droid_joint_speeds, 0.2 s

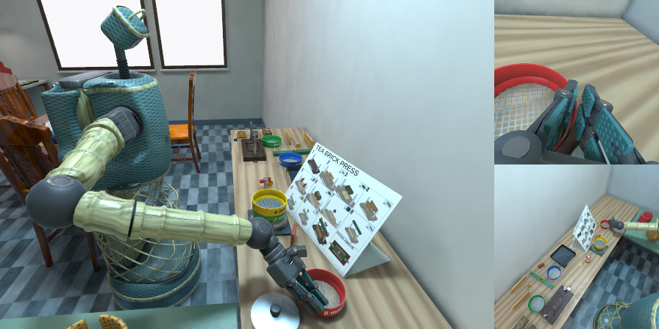R joints 110 79 51 98 30 49 86, 791 -745 49, 66 -49 -57, -59 -81 2, 10. Torso joints 560. Camera 633 -1196 689, -4 89 -46, 100 4 -1

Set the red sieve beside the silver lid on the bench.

[-0.01, -0.01, 0.00, -0.02, 0.01, -0.02, 0.00, 0.81, 0.000]
